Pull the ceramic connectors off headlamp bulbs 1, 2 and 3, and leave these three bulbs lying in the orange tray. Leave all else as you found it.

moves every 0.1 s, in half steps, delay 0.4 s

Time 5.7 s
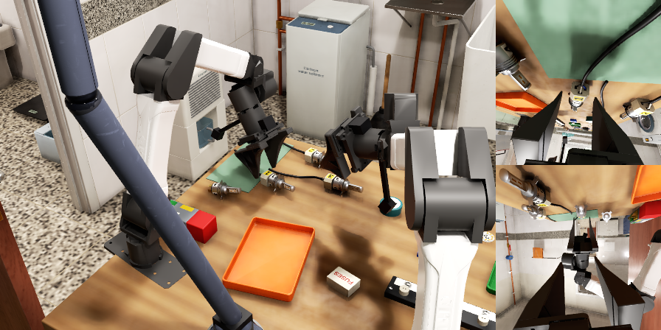C535 R535661484436531570431516430054 L504692511537584459570503571054

L501510492496500500460
L501510492496500500460
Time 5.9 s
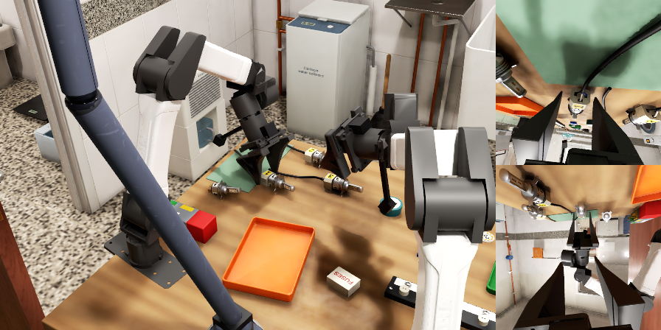C535 R535661484436531570431516430054 L504695510537583459571503571054

L503510492496500500460
hold
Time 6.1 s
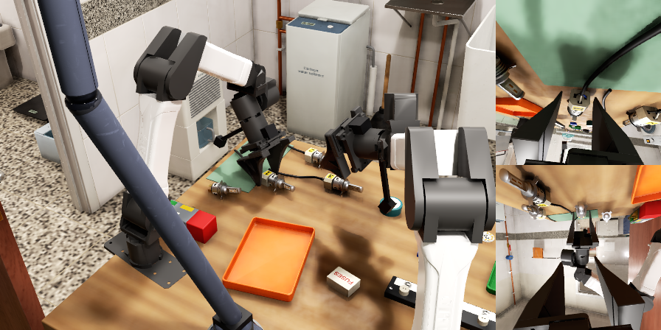C535 R535661484436531570431516430054 L504696510537584459571503571054

R500498506 L501504492
R495500512502500500500 L506478496498500498500
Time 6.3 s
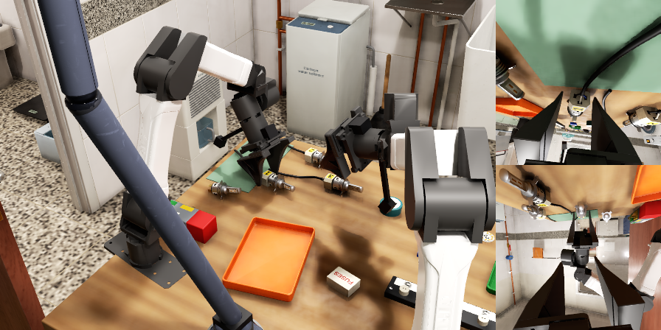C535 R535661484436531570431516430054 L504696510537584459571503571041

R489500519 L512446497502500496500
R482502527 L518410499506500494500
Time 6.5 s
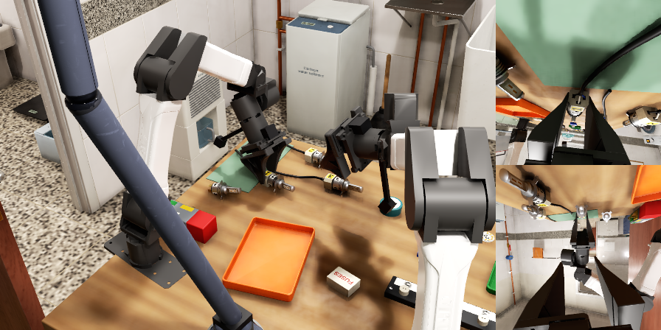C535 R535661484436531570431516430054 L505696510537584459571503571032

R470500534 L526380498509498489500
R463500539 L533366491515498487500
R461500541 L537368485517498485500
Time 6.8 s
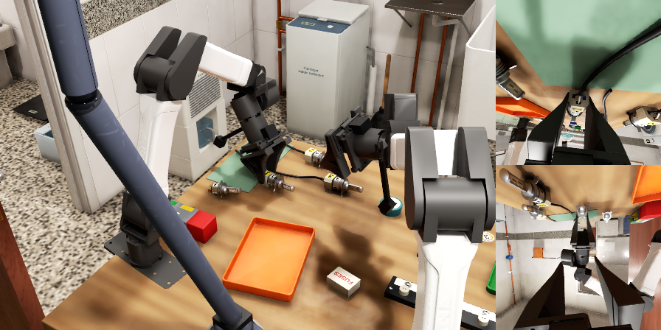C535 R535661484436531570431516429054 L504695510537583459571504571032

R467500537 L537388483517498487500
R472500532 L531412486517498487500
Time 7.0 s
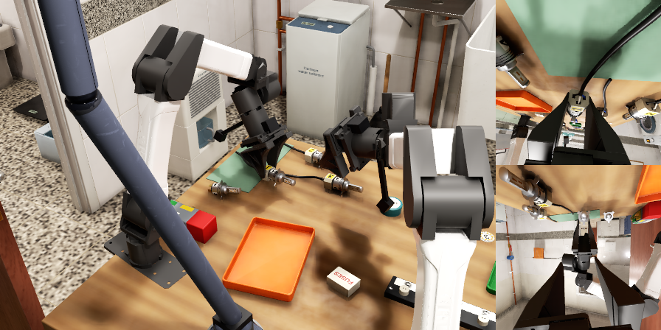C535 R534661486436531570431516430054 L505689510537584459571503571032

R480500524500502500500 L523436490513498491500
R487500517 L516454493512498493500
